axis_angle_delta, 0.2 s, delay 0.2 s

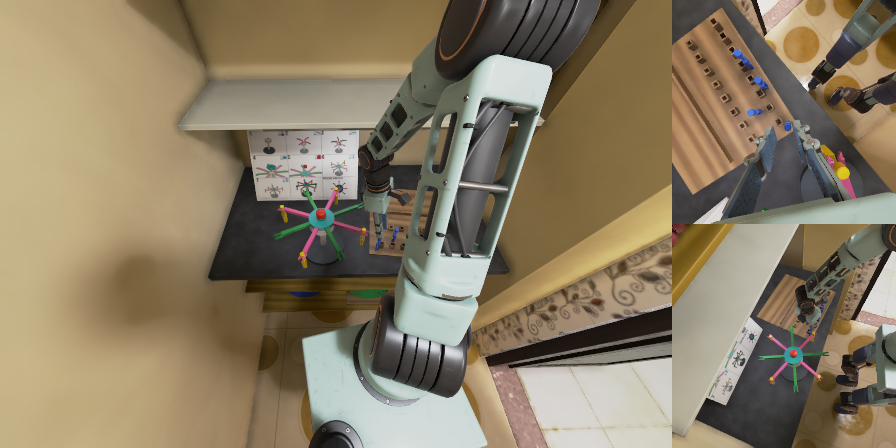R 394 -128 140, -12 -18 -98, -80 60 -1, 30. Camera -8 119 752, 59 -13 -80, -22 -98 0

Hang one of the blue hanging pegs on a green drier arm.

position: -0.5 0.2 -1.9; rotation: 0.09 -0.01 1.00 4.3
